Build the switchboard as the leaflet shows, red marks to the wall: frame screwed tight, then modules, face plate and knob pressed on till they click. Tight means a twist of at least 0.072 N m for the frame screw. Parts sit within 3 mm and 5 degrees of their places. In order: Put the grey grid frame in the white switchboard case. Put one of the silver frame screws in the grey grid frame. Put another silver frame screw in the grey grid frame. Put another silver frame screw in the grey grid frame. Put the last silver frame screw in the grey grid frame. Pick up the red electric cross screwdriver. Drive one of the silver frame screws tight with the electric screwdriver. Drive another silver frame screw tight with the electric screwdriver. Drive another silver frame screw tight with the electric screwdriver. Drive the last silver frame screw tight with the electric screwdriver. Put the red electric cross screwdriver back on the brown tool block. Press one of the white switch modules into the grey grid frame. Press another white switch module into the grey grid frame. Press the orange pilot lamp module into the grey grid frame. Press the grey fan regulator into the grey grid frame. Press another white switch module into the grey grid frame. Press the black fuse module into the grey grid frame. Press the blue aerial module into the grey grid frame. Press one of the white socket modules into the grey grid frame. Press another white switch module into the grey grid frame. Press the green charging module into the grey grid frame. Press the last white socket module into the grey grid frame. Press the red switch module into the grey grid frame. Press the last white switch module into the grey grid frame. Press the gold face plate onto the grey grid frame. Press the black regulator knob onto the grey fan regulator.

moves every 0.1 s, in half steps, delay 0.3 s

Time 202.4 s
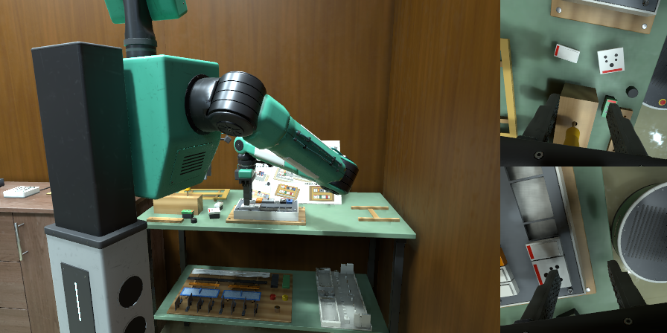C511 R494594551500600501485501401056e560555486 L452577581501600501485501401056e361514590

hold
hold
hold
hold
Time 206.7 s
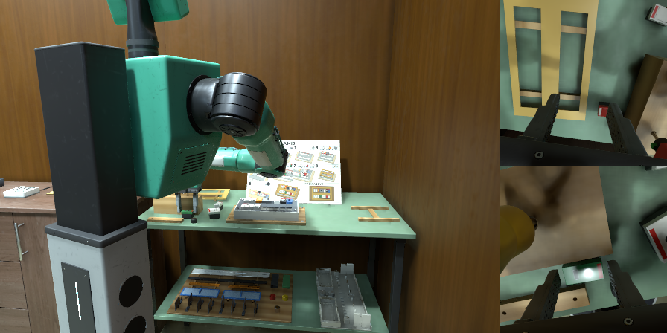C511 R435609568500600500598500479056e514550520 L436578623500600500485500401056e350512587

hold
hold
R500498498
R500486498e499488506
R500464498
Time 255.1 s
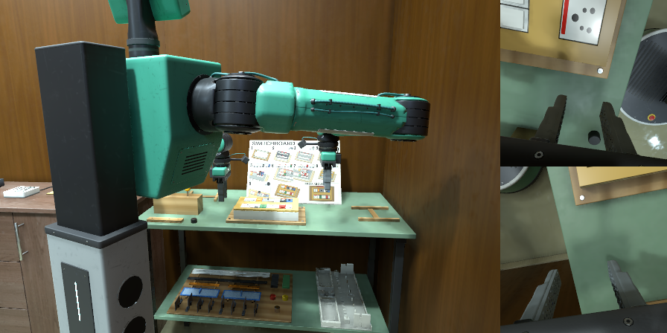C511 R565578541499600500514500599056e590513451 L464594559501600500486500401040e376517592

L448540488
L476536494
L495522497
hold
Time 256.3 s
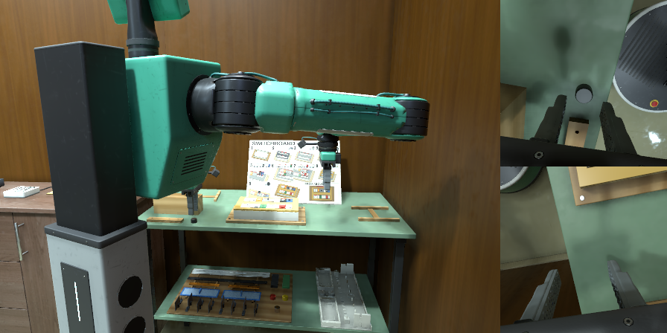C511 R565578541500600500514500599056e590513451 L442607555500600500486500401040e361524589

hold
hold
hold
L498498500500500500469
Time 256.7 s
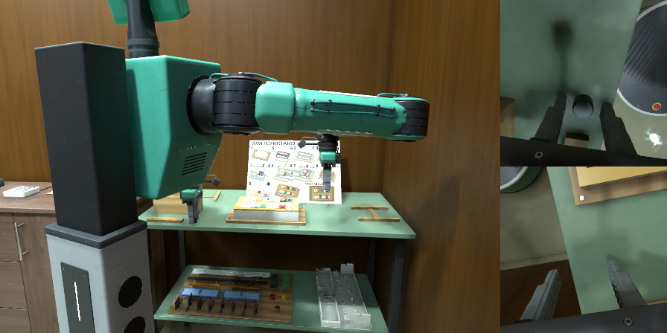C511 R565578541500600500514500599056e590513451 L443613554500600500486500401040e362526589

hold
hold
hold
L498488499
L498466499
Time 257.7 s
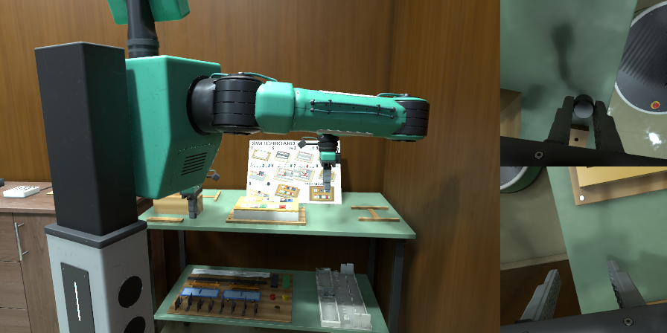C511 R565578541500600500514500599056e590513451 L443604555500600500486500401023e361521590

L614480536
L616494537
L616498537
L614498537
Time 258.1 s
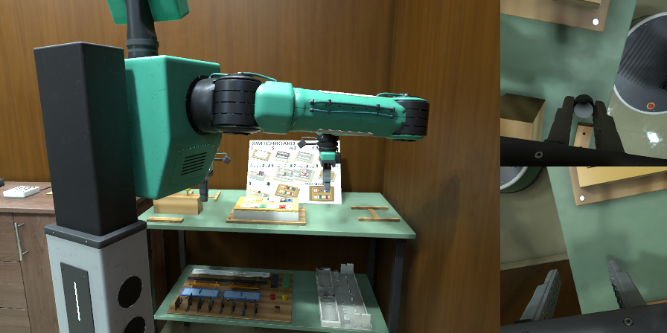C511 R565578541500600500514500599056e590513451 L459592560499600500486500401023e377515592

L614496537
L615496539e604504480
L617498539e605502474
L610498537503500497500
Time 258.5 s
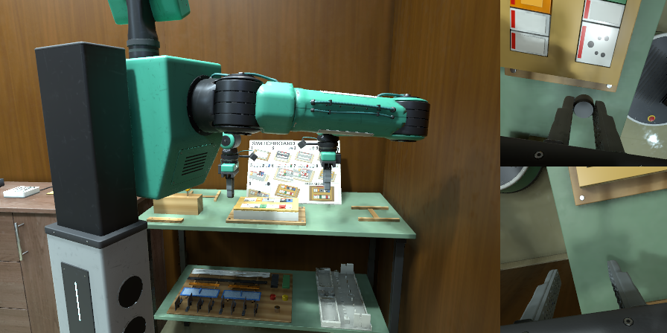C511 R565578541500600500514500599056e590513451 L484591567499600499486499401023e398517591

L603498534
L579504528
L548516517
L521518509
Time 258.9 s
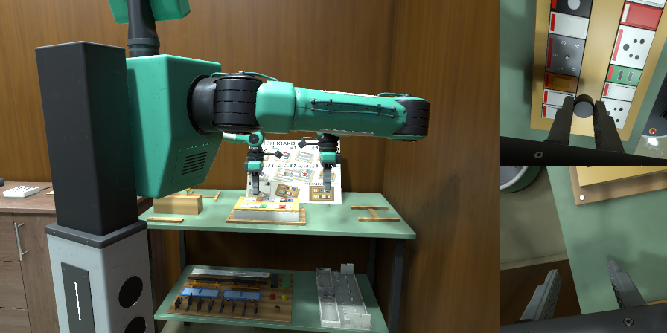C511 R565578541500600500514500599056e590513451 L508591575499600499486499401023e419518584

L503510505
hold
hold
L498498499
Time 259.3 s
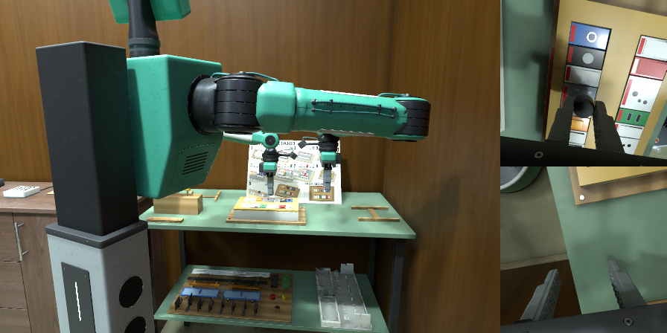C511 R565578541500600500514500599056e590513451 L518594578500600500486500401023e426520581

L494500500
L484504500
L480506501
L484506500
L492506500
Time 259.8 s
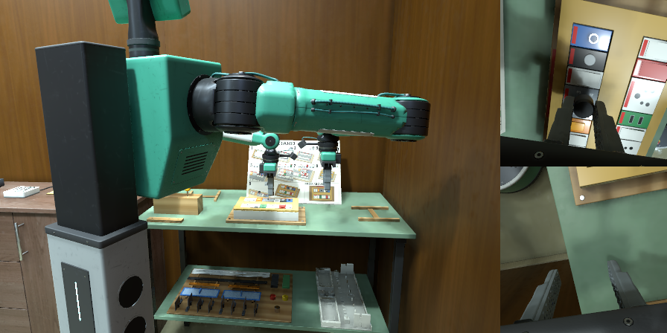C511 R565578540499600500514500599056e590513451 L516594578500600500486500401023e425520582

L496508499
L498508499
L498508499
hold
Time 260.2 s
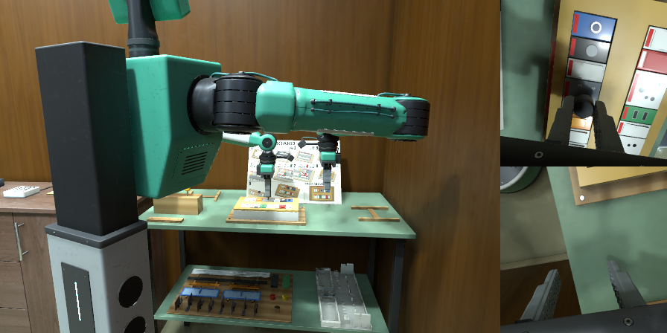C511 R565578541500600500514500599056e590513451 L515596579500600500486500401023e423521582

L496502499
hold
hold
L498498499
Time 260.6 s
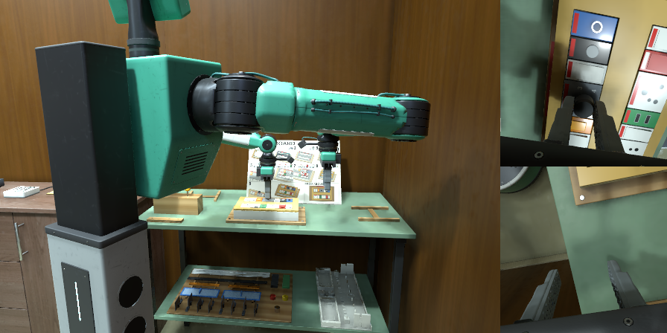C511 R565578541500600500514500599056e590513451 L515597579500600500486500401023e423522582

L498502499
L498510499
L498516499
L498518499e511504495
L496522499e509508496
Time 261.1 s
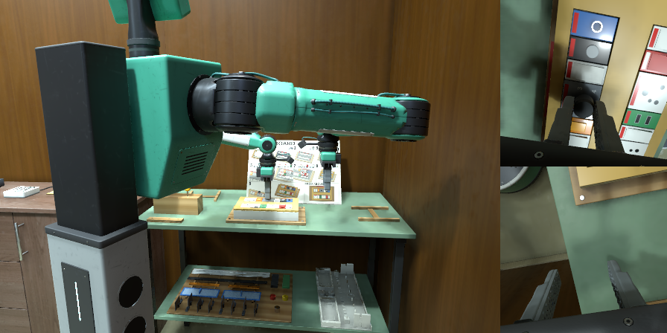C511 R565578541500600500514500599056e590513451 L515599579500600500486500401023e423523582

L496522499
L496516499
L496504499
L496498499
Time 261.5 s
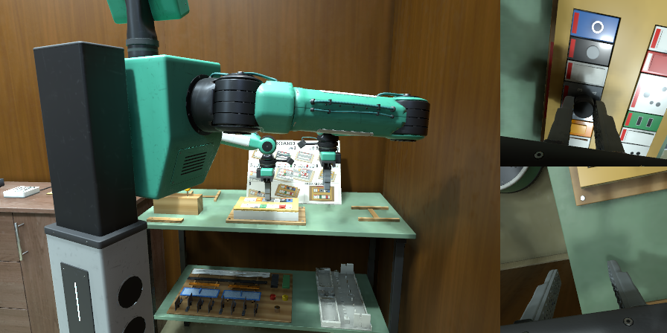C511 R565578540500600500514500599056e590513451 L515599579501600501486501401023e424522582

hold
hold
L496498499500500500519
hold
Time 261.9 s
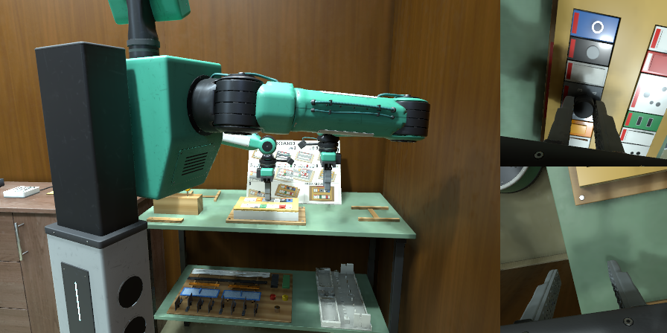C511 R565578541499600500514500599056e590513451 L515599579500600500486500401023e423522582

hold
hold
L498494499
L498480499
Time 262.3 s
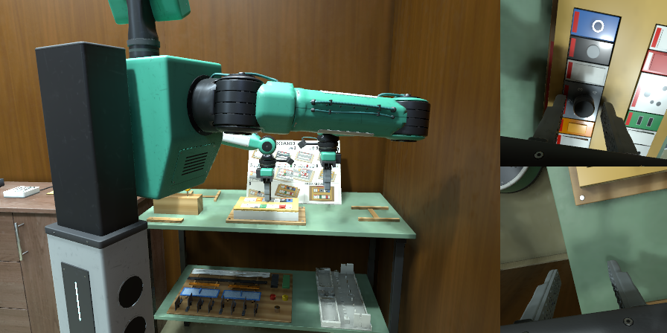C511 R565578541500600500514500599056e590513451 L514599579500600500486500401042e423522582

L496462499
L484444500
L468428504
L451416508e457452525
L442414506
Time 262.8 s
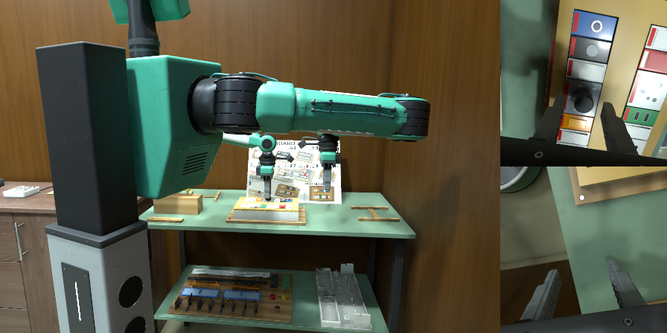C511 R565578541500600500514500599056e590513451 L514594579500600500486500401042e422519583

L442420506
L450430504
L462448503
L474466502
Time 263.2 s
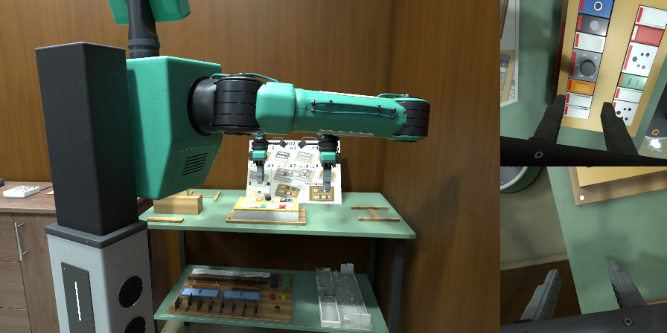C511 R565578541500600500514500599056e590513451 L503575580501600501486501401042e410509589

L486482501
hold
hold
hold
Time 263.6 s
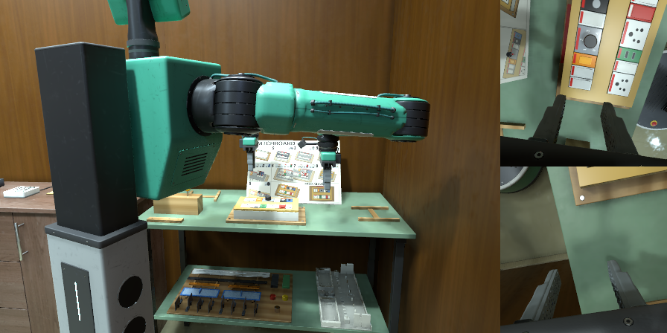C511 R565578541500600500514500599056e590513451 L497568581501600501486501401042e404505590

hold
hold
hold
hold
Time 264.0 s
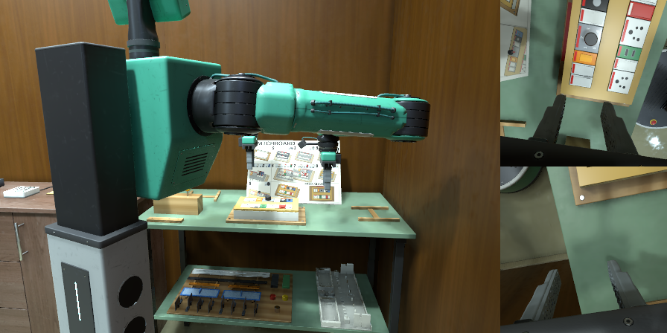C511 R565578541500600500514500599056e590513451 L497568581500600500486500401042e404505590

hold
hold
hold
hold
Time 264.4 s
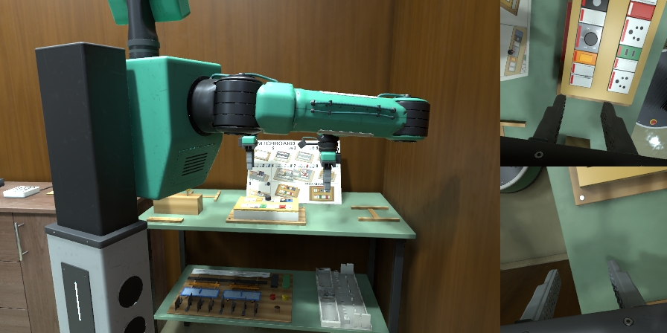C511 R565578541500600500514500599056e590513451 L497568581500600500486500401042e404505590

done
